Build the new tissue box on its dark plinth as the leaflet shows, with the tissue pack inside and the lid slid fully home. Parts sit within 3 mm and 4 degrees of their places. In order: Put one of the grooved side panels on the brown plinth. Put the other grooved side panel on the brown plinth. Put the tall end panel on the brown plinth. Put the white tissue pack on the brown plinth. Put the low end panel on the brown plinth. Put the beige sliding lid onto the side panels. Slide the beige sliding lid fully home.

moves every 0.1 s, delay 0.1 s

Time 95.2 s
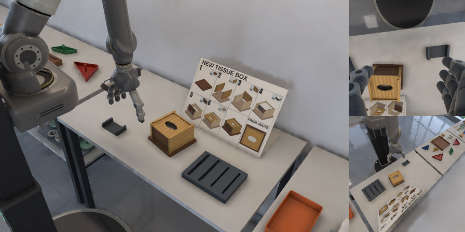C538 R460697507500600503436497576142t500416676i530581678m500581678r470581678e449531488

hold
hold
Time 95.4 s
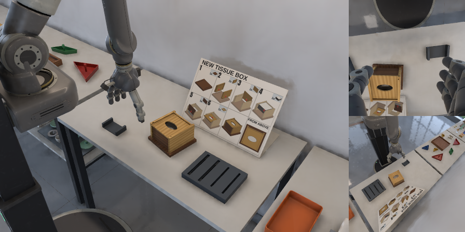C538 R460696507500600503436497576142t500416676i530581678m500581678r470581678e449531488

done
